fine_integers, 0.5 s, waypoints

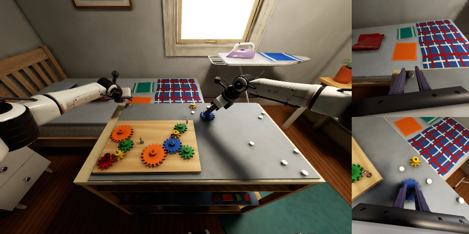R 649 -247 40, 37 28 -88, 61 -79 0, 24. L 807 235 59, 69 0 -72, 0 -100 0, 33. Base. Camera 152 -9 490, 73 -8 -68, -10 -99 0
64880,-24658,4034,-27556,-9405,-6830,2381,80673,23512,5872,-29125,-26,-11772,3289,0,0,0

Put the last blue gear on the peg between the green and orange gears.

59437,-12658,11695,-26437,-11413,-6584,15,80658,23505,5912,-29125,-28,-11775,3289,-2,-1,1
